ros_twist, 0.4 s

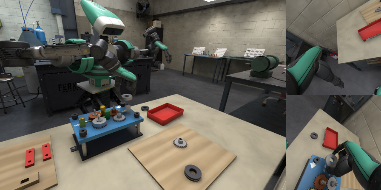R 460 -254 157, 0 -1 -100, 52 85 -1, 28, tips 15 17 124, 16 75 125, 6 45 62, -10 42 56, -22 41 51. L 379 228 252, 1 0 -100, -100 0 -1, 96, tips 15 12 123, 21 -106 124, 4 -106 125, -13 -107 122, -28 -104 102. Base. Camera 828 -694 383, -51 78 -36, 83 55 3

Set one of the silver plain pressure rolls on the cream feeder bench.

right_twist: {linear: {x: -0.066, y: 0.192, z: -0.088}, angular: {x: 0.00, y: 0.01, z: -0.51}}
right_gripper: {position: 0.013}
right_thumb: {thumb_x: 0.000, thumb_y: 0.000, thumb_z: 0.000}
right_index: {index_x: 0.000, index_y: 0.000, index_z: 0.000}
right_middle: {middle_x: 0.000, middle_y: 0.000, middle_z: 0.000}
right_ring: {ring_x: 0.000, ring_y: 0.000, ring_z: 0.000}
right_little: {little_x: 0.000, little_y: 0.000, little_z: 0.000}
left_twist: {linear: {x: 0.000, y: 0.000, z: 0.000}, angular: {x: 0.00, y: 0.00, z: 0.00}}
left_gripper: {position: 0.096}
left_thumb: {thumb_x: 0.000, thumb_y: 0.000, thumb_z: 0.000}
left_index: {index_x: 0.000, index_y: 0.000, index_z: 0.000}
left_middle: {middle_x: 0.000, middle_y: 0.000, middle_z: 0.000}
left_ring: {ring_x: 0.000, ring_y: 0.000, ring_z: 0.000}
left_little: {little_x: 0.000, little_y: 0.000, little_z: 0.000}
cmd_vel: {linear: {x: 0.000, y: 0.000}, angular: {z: 0.000}}
